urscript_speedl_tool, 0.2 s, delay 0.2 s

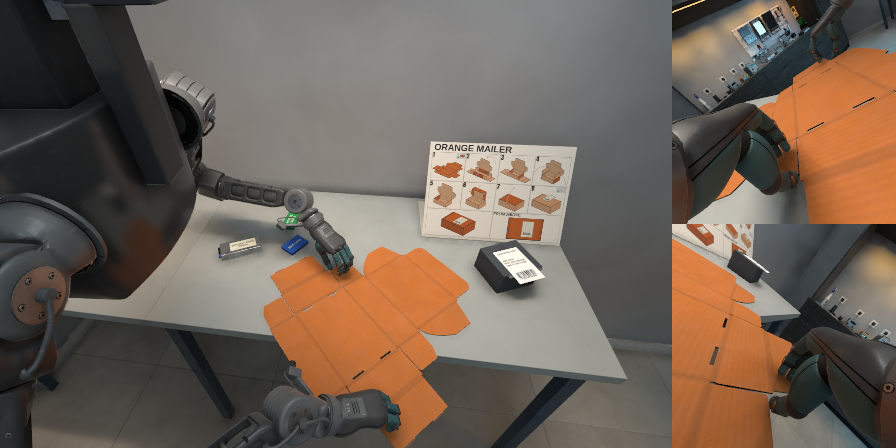R 59 740 252, 27 96 6, 94 -27 21, 31, tips 16 24 124, 21 70 125, 4 70 125, -12 71 122. L -19 737 647, 19 96 -19, -69 27 67, 29, tips 15 -26 124, 21 -70 125, 4 -70 125, -12 -70 122. Base. Camera 1607, -2 66 75, 100 2 0

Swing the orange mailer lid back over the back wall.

speedl(in_tool([0.064, -0.103, -0.032, 0.01, 0.04, -0.14]), a=5) # right
rq_move(171) # right
set_thumb([-0.006, 0.003, -0.001]) # right
set_index([0.000, 0.000, 0.000]) # right
set_middle([0.000, 0.000, 0.000]) # right
set_ring([0.000, 0.000, 0.000]) # right
speedl(in_tool([-0.115, -0.077, 0.026, -0.01, -0.02, -0.16]), a=5) # left
rq_move(166) # left
set_thumb([0.000, 0.000, 0.000]) # left
set_index([0.000, 0.000, 0.000]) # left
set_middle([0.000, 0.000, 0.000]) # left
set_ring([0.000, 0.000, 0.000]) # left
set_base([0.000, 0.000, 0.00])
